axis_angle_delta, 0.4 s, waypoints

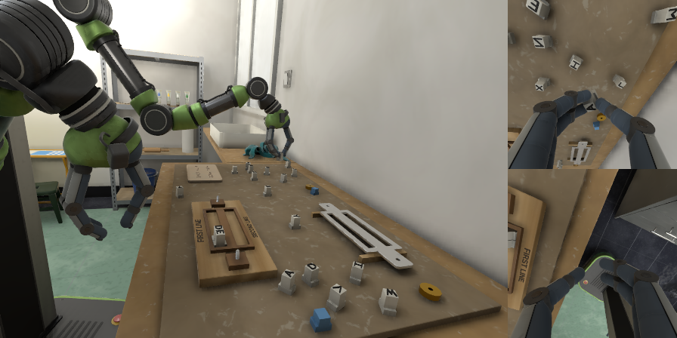R 404 -292 895, 0 0 -100, -72 -69 0, 21, tips 0 -19 145, 12 18 146, -12 18 146. L 704 261 904, 16 -21 -97, 93 36 7, 8, tips 0 13 145, 12 -10 146, -12 -13 147. Base. Camera 596 -625 1080, 2 96 -27, 100 0 7

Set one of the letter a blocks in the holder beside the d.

right position: 0.0 0.0 0.0; rotation: 0.95 -0.31 -0.01 0.1; gripper: 2.1; thumb: 0.0 0.0 0.0; index: 0.0 0.0 0.0; middle: 0.0 0.0 0.0
left position: -5.6 -15.8 0.1; rotation: -0.05 0.11 -0.99 11.9; gripper: 0.0; thumb: 0.0 -0.3 -0.1; index: 0.0 0.0 0.0; middle: 0.0 0.4 -0.2
base: 0.0 0.0 0.0
